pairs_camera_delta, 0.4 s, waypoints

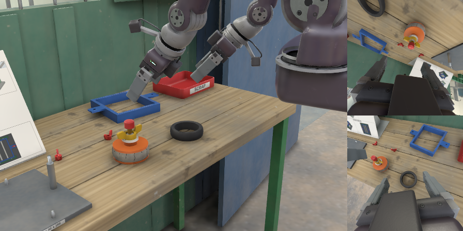R 71 -123 1125, -67 63 39, 19 -37 91, 94. L -71 -72 993, -45 61 65, -45 47 -76, 94. Base. Camera 1312, -1 -92 -38

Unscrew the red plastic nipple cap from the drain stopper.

R: position x=-2 y=+1 z=-5 rotation rx=+0.5 ry=+0.1 rz=-0.2 | L: position x=-2 y=+2 z=-4 rotation rx=+0.2 ry=+0.1 rz=-0.1 | base forward=+0 left=+2 turn_left=+0.0
